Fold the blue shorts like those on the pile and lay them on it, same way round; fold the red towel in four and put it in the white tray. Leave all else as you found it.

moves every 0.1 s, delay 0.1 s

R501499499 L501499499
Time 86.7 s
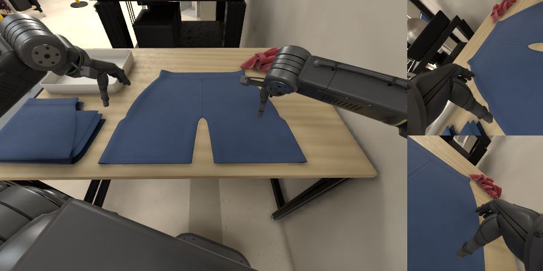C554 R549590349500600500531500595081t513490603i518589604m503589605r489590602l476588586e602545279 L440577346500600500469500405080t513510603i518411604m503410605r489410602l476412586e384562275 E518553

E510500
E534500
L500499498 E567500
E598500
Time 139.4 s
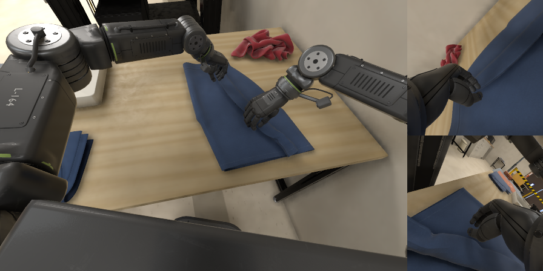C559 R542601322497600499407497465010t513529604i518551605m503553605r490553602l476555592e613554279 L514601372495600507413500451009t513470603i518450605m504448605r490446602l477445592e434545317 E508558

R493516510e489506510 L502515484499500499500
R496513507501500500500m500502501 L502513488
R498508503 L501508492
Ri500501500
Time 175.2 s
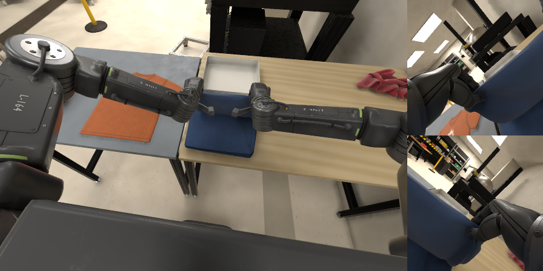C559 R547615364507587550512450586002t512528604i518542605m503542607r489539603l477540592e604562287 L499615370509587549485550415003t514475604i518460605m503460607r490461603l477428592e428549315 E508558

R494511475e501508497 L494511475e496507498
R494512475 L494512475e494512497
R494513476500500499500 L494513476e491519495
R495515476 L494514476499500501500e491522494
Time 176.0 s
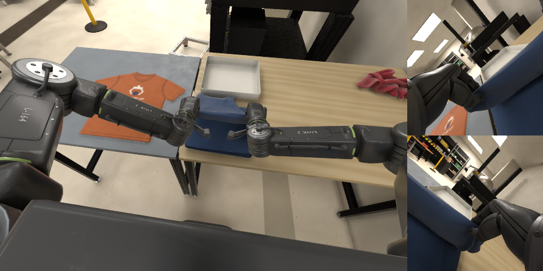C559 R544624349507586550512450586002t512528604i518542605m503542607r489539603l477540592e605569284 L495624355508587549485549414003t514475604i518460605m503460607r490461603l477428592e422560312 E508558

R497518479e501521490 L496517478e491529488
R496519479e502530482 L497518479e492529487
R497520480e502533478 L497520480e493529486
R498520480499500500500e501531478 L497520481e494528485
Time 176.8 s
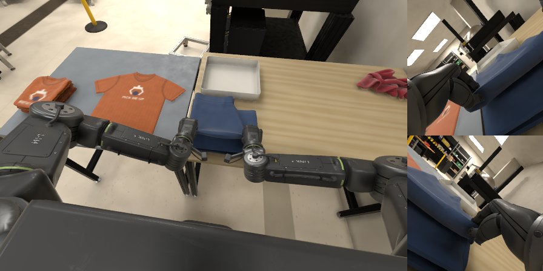C559 R542637336507587549512451586002t512528604i518542605m503542607r489539603l477540592e605585274 L494637342508587548485549414003t514476604i518460605m503460607r490461603l477428592e418579303 E508558

R499517491e498517486 L498516490498500500500e497518487
R499512493499500500500e498512489 L498512493e498513490
R499507496499500500500 L499507495e499508494
hold
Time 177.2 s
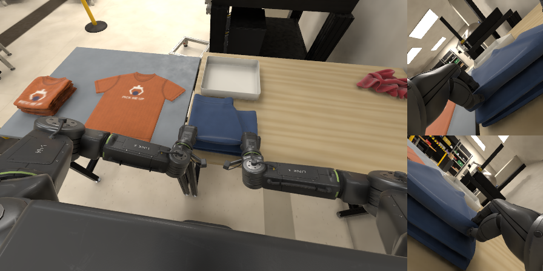C559 R542644332507588547512453587002t512528604i518541605m503542607r489539603l477540592e605591268 L493644339508588546485547413003t514476604i518460605m503460607r490461603l477428592e416585298 E508558

L500501498
hold
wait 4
R501500499
hold
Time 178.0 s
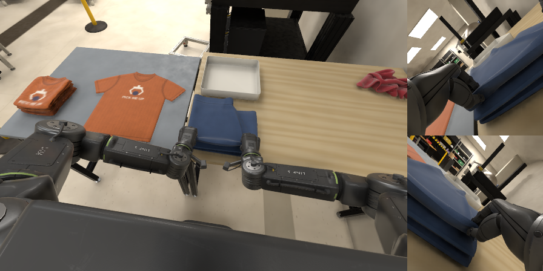C559 R542645332507589546512453588002t512528604i518541605m503542607r489539603l477540592e604592268 L493644338508588546485547413003t514476604i518460605m503460607r490461603l477428592e416586298 E508558

hold
hold
R500499497 L500499498499500500500
R499499496499500500500e501504495 L500500496498500500500e497503496
R499500494498500501500e501505492 L499500494497500500500e496505493
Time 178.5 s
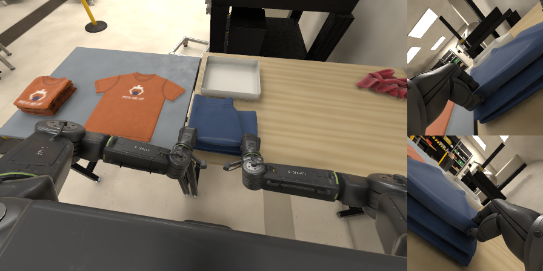C559 R542645332507589546512454588002t512528604i518541605m503542607r489539603l477540592e605592268 L493644338508589546485546413003t514476604i518460605m503460607r490461603l477428592e416586298 E508558

R499500492497500501500e501506491 L499500492497500501500e496506492
R499500491496500501500e501505491 L499500492497500501500e496506493
R499500492e501505492 L500501493497500501500e497506494
R499500494497500501500e500505493 L500501494497500500500e497505494
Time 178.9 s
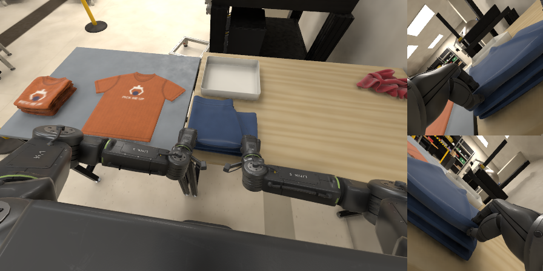C559 R542645330506590543513457589002t512528604i518541605m503542607r489539603l477540592e605594265 L493645336507590542484543411003t514476604i518460605m503460606r490461603l477428592e415588295 E508558

R499500495e500505493 L500500495e497505494
Le498504496
L500500498499500500500
L500500498
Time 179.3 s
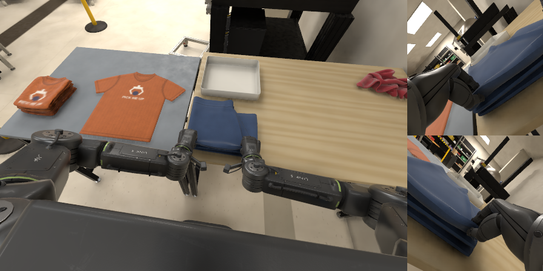C559 R542645328505591541513459590002t512528604i518541605m503542607r489539603l477540592e605596262 L493645335507591540484541410003t514476604i518460605m503460606r490461603l477428592e414590293 E508558

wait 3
Ri496478488
Rt504531485i497484492m502491494r499504500l499504501 Lt503471487i498515492m501507495r499497500l500501500
Rt502511496i500504500m500509500r499512501l497515502 Lt500489497i500493501m499489501r499485502
Rt500489500i500521501m500519499r500526501l499525501 Lt499508500i500481501m499477499r498473501l500502500
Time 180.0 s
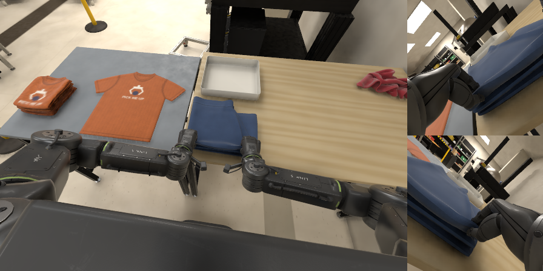C559 R542645328505591541513459590002t513528604i518541605m504542607r489539603l476540592e605596262 L493645335507591540484540410004t514476604i518460605m504460606r489460603l477429592e414590293 E508558

Rt500483500i499524500m498525500r500523500l501525499 Lt499514501i500475500m498476499r500478500
Rt500478500i498522498m499519498r501514499l502515498 Lt499518501i499478498m499482498r501486498
Rt500488500i499511498m499509498r501508498l502507498 Lt500510500i500488499r501495498
Rt500496500i500503499 Lt500503500i500497500m500497500r501497499
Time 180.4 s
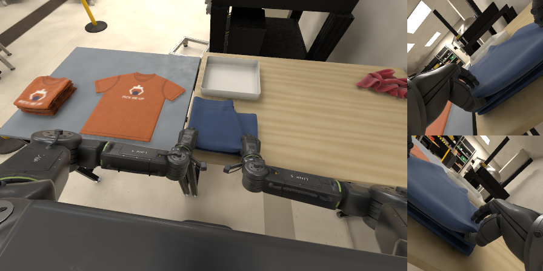C559 R542645328505591541513459590043t513512604i517567605m504567606r489564603l476567592e605596262 L493645335507592540484540410042t513488605i517433605m503434605r489435603l477431592e414590293 E508558

Rt500501501m500499500
Rt500502500r500501500 Lt500499500
Lr500499500
Ri500500501
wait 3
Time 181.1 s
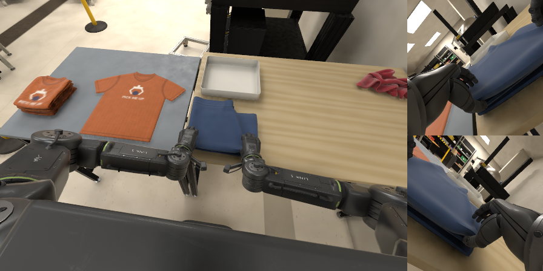C559 R542645328505591541513459590043t513512604i518568606m503567605r490568602l477569592e605596262 L493645335507592540484540410043t513489604i518433605m503432605r489432602l477431592e414590293 E508558

R500498498499500500500 L500498498499500500500
R500496496497500500500e501501497 L499496496498500501500
R500493495495500500500e501501495 L499493494496500501500
R500491494493500500500e502500496 L499491494495500501500
R500488496494500501500e502498499 L500488496494500501500
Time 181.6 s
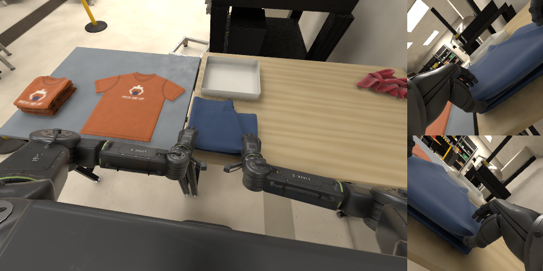C559 R542644327505593537513463592043t513512604i518568606m503567605r490568602l477569592e606596261 L493644333506593537484537409043t513489604i518433605m503432605r489432602l477431592e414590294 E508558

R500487498495500501500 L500487498495500501500
R499485500496500501500 L500485499496501501500
R500484500497500500500 L500485500497500501500
R499483501497500500500 L500483501497500501500
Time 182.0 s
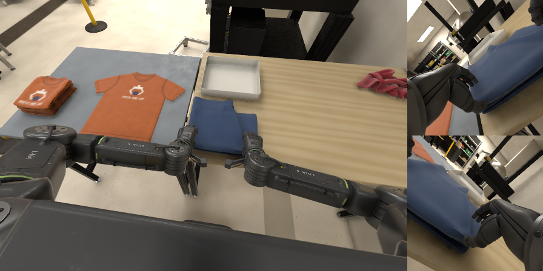C559 R542639327505595531513469594043t513512604i518568606m503567605r490568602l477569592e606595261 L493640333505595531483532407043t513489604i518433605m503432605r489432602l477431592e413587295 E508558

R499483502497500500500e498505496 L500482502497500501500
R497481504497499501500e489522482 L501482503497500501500
R499482504e479536469 L501482504497500500500
R501485503498500500500e473539466 L501485503
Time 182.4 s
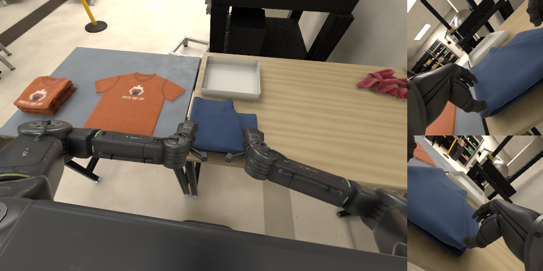C559 R541633328504596527513473595043t513512604i518568606m503567605r490568602l477569592e606597260 L493634334504596528483528406043t513489604i518433605m503432605r489432602l477431592e412584296 E508558

R504489502e472534470 L500488503498500500500
R504494501e478523479 L500492502
R502497500500501500500e487513489
hold
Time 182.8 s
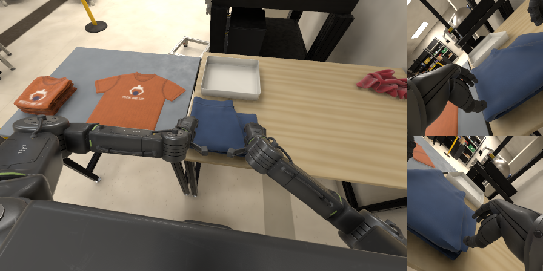C559 R542630329504597525513474596043t513512604i518568606m503567605r490568602l477569592e596609249 L493630335505597525483526405043t513489604i518433605m503432605r489432602l477431592e412582298 E508558

hold
hold
B500499500
B502495499
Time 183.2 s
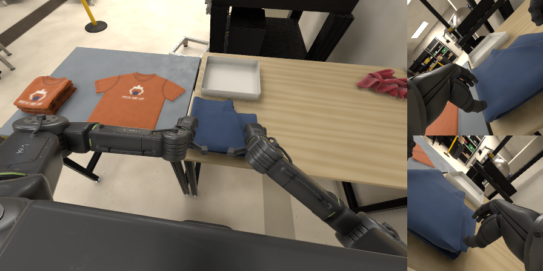C559 R542630329504597525513474596043t513512604i518568606m503567605r490568602l477569592e596610249 L493630335505597525483526405043t513489604i518433605m503432605r489432602l477431592e412582298 E508558

B505488498
R502500500 B507481497
B510474496
L503499499 B513467495
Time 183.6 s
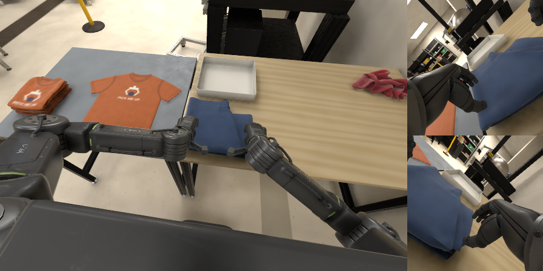C559 R542630329504597526513474596043t513512604i518568606m503567605r490568602l477569592e597609249 L494630335505597525483526405043t513489604i518433605m503432605r489432602l477431592e413582298 E508558

B515460494
B517454493
B519449492
B521445491
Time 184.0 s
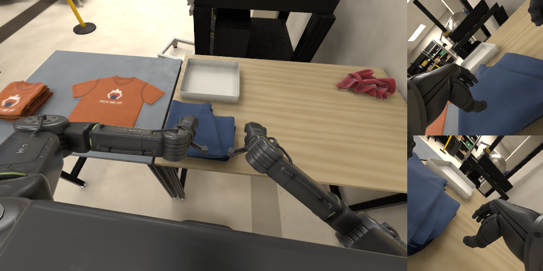C559 R542630329504597526513474596043t513512604i518568606m503567605r490568602l477569592e597609249 L494630335505597525483526405043t513489604i518433605m503432605r489432602l477431592e413582298 E508558

B522442491
B523439490
B524436490
B525434490
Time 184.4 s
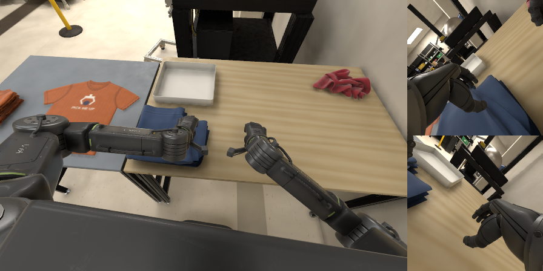C559 R542630329504597525513474596043t513512604i518568606m503567605r490568602l477569592e596609249 L493630335505597525483526405043t513489604i518433605m503432605r489432602l477431592e412582298 E508558

B525434490
B525435489
B524436490
B523438490
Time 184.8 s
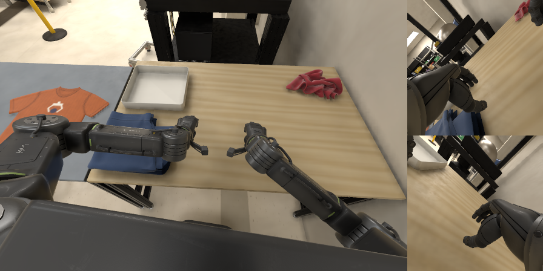C559 R542630329504597525513474596043t513512604i518568606m503567605r490568602l477569592e596609249 L493630335504597525483526405043t513489604i518433605m503432605r489432602l477431592e412582298 E508558

B522441491
B521445491
B519449492
B517454493
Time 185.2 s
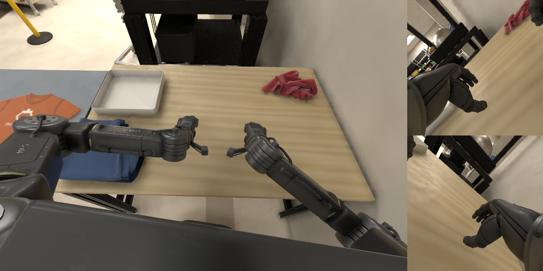C559 R541630329503597525513474596043t513512604i518568606m503567605r490568602l477569592e595609249 L493630335504597525483526405043t513489604i518433605m503432605r489432602l477431592e411582298 E508558

B515460494
B513466494
R498499499 B511473495
B508480497
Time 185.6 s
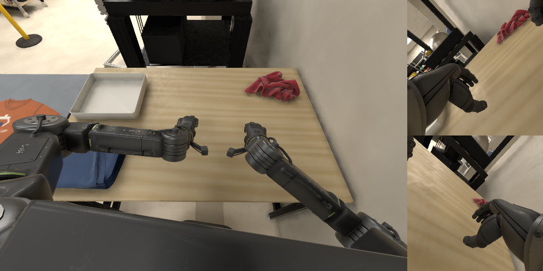C559 R541630329503597525513474596043t513512604i518568606m503567605r490568602l477569592e593609249 L493630335504597525483526405043t513489604i518433605m503432605r489432602l477431592e409582297 E508558

B505487499
hold
hold
hold
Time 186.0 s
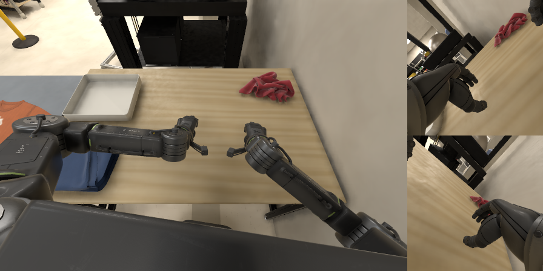C559 R541630329503597525513474596043t513512604i518568606m503567605r490568602l477569592e595609249 L493630335504597525483526405043t513489604i518433605m503432605r489432602l477431592e411582298 E508558

hold
hold
hold
hold
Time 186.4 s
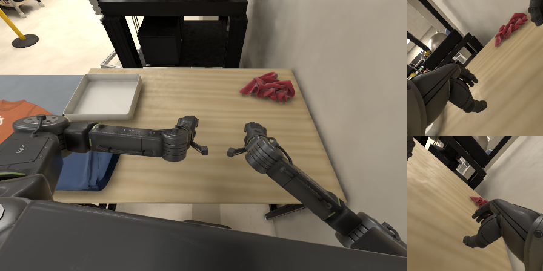C559 R542630329504597525513474596043t513512604i518568606m503567605r490568602l477569592e596609249 L493630335504597525483526405043t513489604i518433605m503432605r489432602l477431592e412582298 E508558

hold
hold
B503498509
B508496524
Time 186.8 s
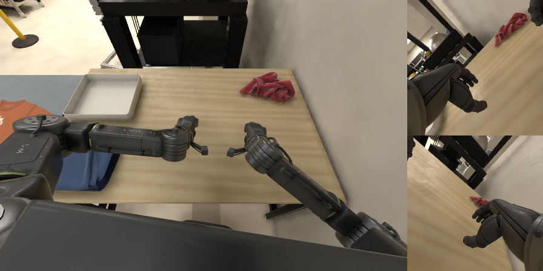C559 R542630329504597526513474596043t513512604i518568606m503567605r490568602l477569592e596609249 L493630335505597525483526405043t513489604i518433605m503432605r489432602l477431592e412582298 E508558

B514493541
B518491554
B521490562
B521490562
